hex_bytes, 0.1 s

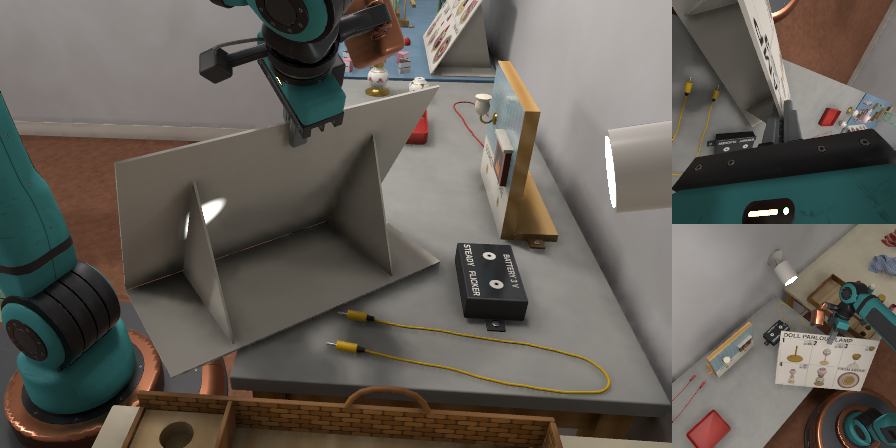R -47 269 616, -10 85 52, -47 -50 73, 3. Camera 515, 0 54 84, 100 0 0

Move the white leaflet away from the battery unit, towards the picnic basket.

8057F8805800800800FF1
